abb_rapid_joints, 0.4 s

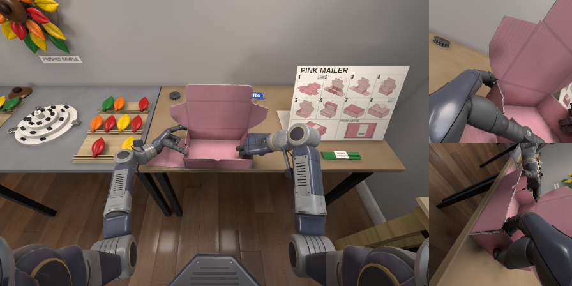R joints 15 21 -11 91 41 -87 -93, 516 -141 843, 42 -2 -91, 5 100 0, 19, tips 15 41 123, 24 76 125, 6 74 124, -10 40 64, -21 39 59. L joints 21 20 -9 61 88 -63 -24, 569 108 853, 4 -95 -30, -99 1 -16, 96, tips 50 26 112, 23 -109 123, 4 -105 125, -10 -37 59, -22 -37 54. Torso joints 578. Base. Head 0 52. Camera 107 -1 1432, 61 0 -79, 0 -100 0
T_ROB_R: MoveAbsJ [14.6,20.6,-10.5,90.9,41.1,-87.3,-93.0], vmax, fine, tool0;
T_ROB_R: g_MoveTo 18.8;
T_ROB_R: Set_thumb [15.0,41.1,123.4];
T_ROB_R: Set_index [23.6,76.0,125.2];
T_ROB_R: Set_middle [6.4,73.7,124.5];
T_ROB_R: Set_ring [-9.6,40.2,64.5];
T_ROB_R: Set_little [-21.4,39.1,58.8];
T_ROB_L: MoveAbsJ [21.0,20.1,-8.8,61.4,88.2,-63.1,-23.8], vmax, fine, tool0;
T_ROB_L: g_MoveTo 96.0;
T_ROB_L: Set_thumb [50.2,26.2,111.9];
T_ROB_L: Set_index [22.5,-109.2,122.5];
T_ROB_L: Set_middle [4.0,-105.2,125.4];
T_ROB_L: Set_ring [-9.5,-37.1,58.6];
T_ROB_L: Set_little [-22.0,-37.4,54.4];
Set_torso [578.3];
Set_base [0.0,0.0,0.0];
Set_head [0.1,52.1];

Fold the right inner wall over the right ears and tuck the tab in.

T_ROB_R: MoveAbsJ [14.5,21.0,-10.7,90.5,41.4,-87.4,-93.1], vmax, fine, tool0;
T_ROB_R: g_MoveTo 0.0;
T_ROB_R: Set_thumb [21.0,76.7,103.0];
T_ROB_R: Set_index [21.6,58.0,121.2];
T_ROB_R: Set_middle [5.6,55.3,118.5];
T_ROB_R: Set_ring [-9.6,40.1,60.6];
T_ROB_R: Set_little [-20.5,39.7,54.9];
T_ROB_L: MoveAbsJ [20.7,19.7,-8.4,59.9,90.0,-63.2,-28.1], vmax, fine, tool0;
T_ROB_L: g_MoveTo 95.8;
T_ROB_L: Set_thumb [24.6,31.7,113.5];
T_ROB_L: Set_index [22.8,-108.4,122.9];
T_ROB_L: Set_middle [4.1,-104.9,125.5];
T_ROB_L: Set_ring [-9.6,-37.2,58.5];
T_ROB_L: Set_little [-21.8,-37.1,54.6];
